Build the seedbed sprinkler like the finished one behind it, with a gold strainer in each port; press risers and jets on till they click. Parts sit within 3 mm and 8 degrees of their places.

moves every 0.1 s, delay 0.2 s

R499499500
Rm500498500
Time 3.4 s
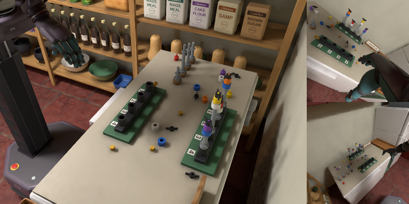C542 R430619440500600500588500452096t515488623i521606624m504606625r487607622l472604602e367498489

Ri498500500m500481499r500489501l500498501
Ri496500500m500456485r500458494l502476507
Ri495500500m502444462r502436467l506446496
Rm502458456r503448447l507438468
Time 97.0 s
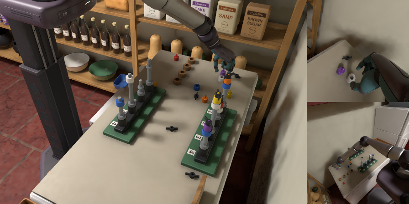C542 R579672493502600499596498473022t515520625i515573626m506543574r490540566l479539559e487568462

hold
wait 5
R498504499
R497510498
R497515498
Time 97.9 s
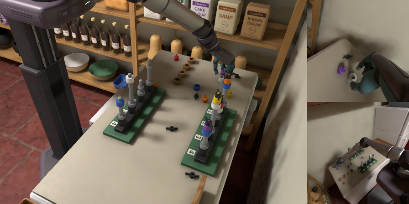C542 R579672493503600499596497472022t515520625i515573626m506543574r490540566l479539559e487570462

R498515499t500506500i500493500
R498511500
R499506500t500506500i500493500
R499502499t500505500i500493500
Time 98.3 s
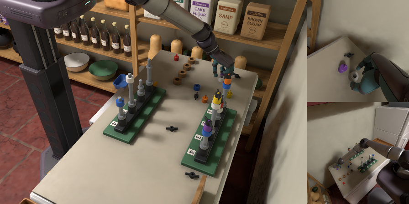C542 R578678492503600499596497473016t515524625i515568626m506543574r490540566l479539559e487573463

Rt500505500i501493500
Rt500503499i500495499
R498497499t500508498i501492497m500500498r500500498l500501498
R497486499t501511497i502489496m500500497r500500497l501500497
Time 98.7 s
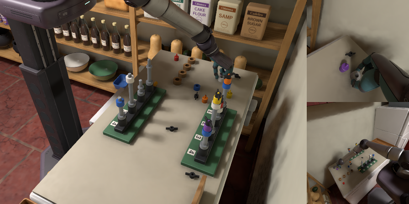C542 R579678492503600499596497473012t515527625i515565627m506543574r490540566l479539559e487573464

R496470498i502490497l501500497
R489453495t501512497i502489497m500500497r500500497l501500497
R480443491i501489497m500500497r500500497
R467441484m500500497l500500498e481447463
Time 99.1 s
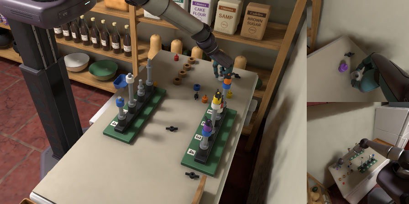C542 R578673492503600499596497472011t515527625i516564626m506543571r490540563l479539556e487567461

R457444480m500500497r500500497l500500498e474448459
R449451475e467452456
R444457473m500500497r500501497l500501498
R440464471
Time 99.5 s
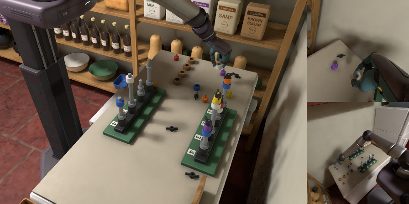C542 R566653486503600499596497472011t515527624i515564626m507543567r490540559l479539553e479550448

R438469471m500500497
R436474470t500511497r500501499l500501499e453465465
R435477469e450469467
R434480468m500501499r500501499l500501499e446471468
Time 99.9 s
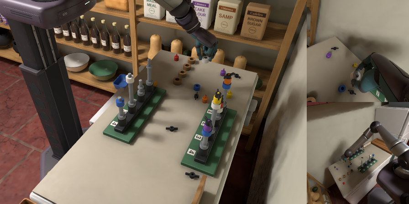C542 R550643478503600499596496472011t515528624i515564626m507543565r490541558l479540552e466536436

R434483468e445473472
R433486468e442476475
R433490468m500501499r499501499l500501500e440479477
R433493468e437483479
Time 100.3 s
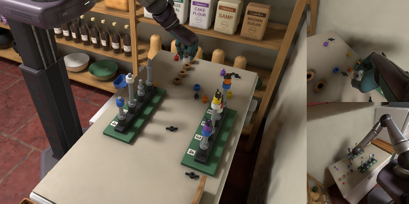C542 R526636466503600499596497472012t515528624i515564626m507544563r490542557l478541551e448527426

R433496468e435487481
R433501468e433493483
R435508470e434501484
R448519476e447516484
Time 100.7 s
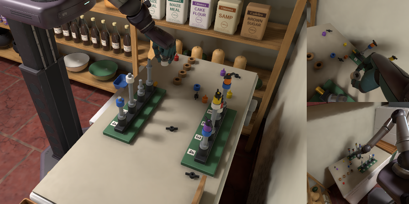C542 R504635455503600499596497472012t515528624i515564626m507545563r490543556l478542551e426523419

R464526484e464527484
R481523492
hold
hold
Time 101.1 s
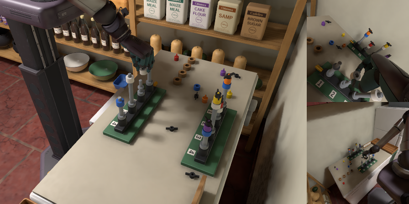C542 R491640449503600500596497473012t515527624i515564626m507545562r490543556l478542551e412529414

hold
hold
hold
hold
